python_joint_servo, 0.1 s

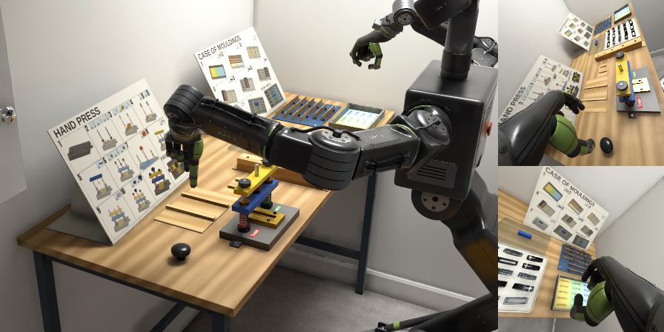R joints 109 98 -77 129 79 -92 48, 344 -422 234, 0 0 -100, 94 -34 0, 15, tips 17 26 106, 17 68 108, 7 44 74, -10 40 66, -21 39 60. L joints 123 73 -115 78 128 -76 -54, 472 422 206, 0 -1 -100, -56 83 -1, 59, tips 15 -10 124, 24 -84 126, 6 -84 125, -10 -40 66, -22 -40 59. Torso joints 342. Base. Camera -175 1501 828, 39 -81 -43, -90 -44 2
right.servo_j([1.895, 1.711, -1.345, 2.251, 1.387, -1.599, 0.836])
right.gripper.move(0.015)
right.move_thumb(0.017, 0.026, 0.106)
right.move_index(0.017, 0.068, 0.108)
right.move_middle(0.007, 0.044, 0.074)
right.move_ring(-0.010, 0.040, 0.066)
right.move_little(-0.021, 0.039, 0.060)
left.servo_j([2.154, 1.275, -2.013, 1.364, 2.233, -1.323, -0.938])
left.gripper.move(0.059)
left.move_thumb(0.015, -0.010, 0.124)
left.move_index(0.024, -0.084, 0.126)
left.move_middle(0.006, -0.084, 0.125)
left.move_ring(-0.010, -0.040, 0.066)
left.move_little(-0.022, -0.040, 0.059)
torso.move(0.342)
base.move(0.000, 0.000, 0.000)

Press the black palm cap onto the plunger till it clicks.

right.servo_j([1.897, 1.707, -1.342, 2.248, 1.389, -1.604, 0.835])
right.move_thumb(0.017, 0.026, 0.107)
left.servo_j([2.155, 1.311, -2.105, 1.353, 2.185, -1.187, -0.865])
left.move_little(-0.022, -0.040, 0.060)
torso.move(0.341)
